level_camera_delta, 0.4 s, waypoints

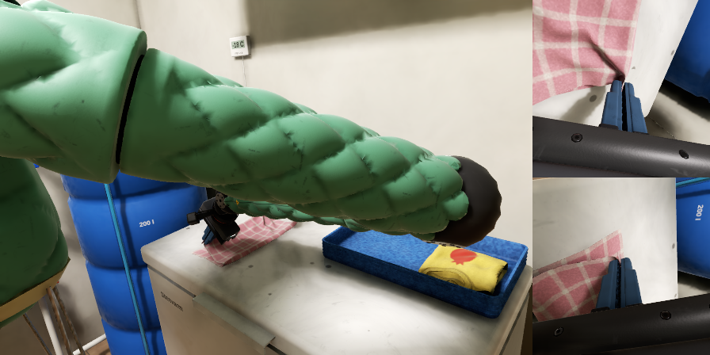R -205 454 904, -48 74 47, -53 -67 51, 2. L -38 454 1091, -48 74 47, -53 -67 52, 2. Base. Camera 504, -3 31 95, 100 10 0

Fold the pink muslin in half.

R493501506499500500502 L494500506500499500503 B500500500
